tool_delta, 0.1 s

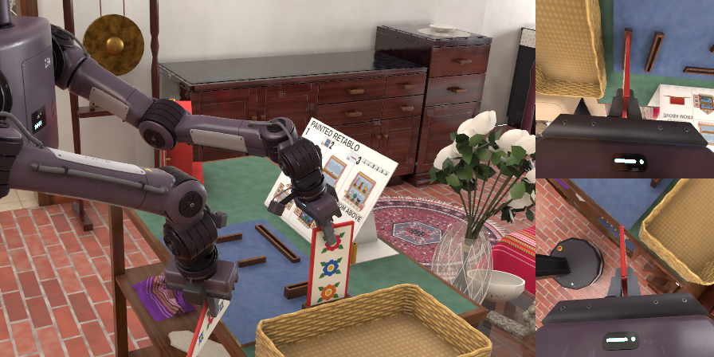R -74 645 995, 12 91 41, 96 0 -27, 7. L 158 632 1264, 37 91 20, -47 0 88, 7. Base. Camera 825, 2 37 93, 100 -4 0

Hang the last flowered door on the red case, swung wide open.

R500500500500500500493 L492500480500500500493 B500500500
